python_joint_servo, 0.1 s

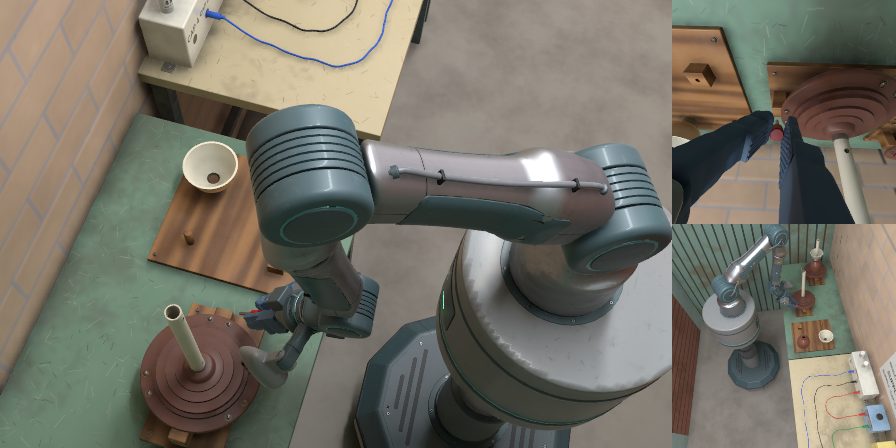R joints -25 56 138 23 -50 22, 456 118 870, 59 -5 -80, 26 96 13, 14. Torso joints 323. Camera 270 490 2063, 8 -43 -90, -97 -24 3
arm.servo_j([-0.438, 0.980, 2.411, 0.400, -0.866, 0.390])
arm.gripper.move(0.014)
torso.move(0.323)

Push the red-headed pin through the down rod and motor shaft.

arm.servo_j([-0.584, 1.074, 2.396, 0.551, -1.076, 0.388])
arm.gripper.move(0.009)
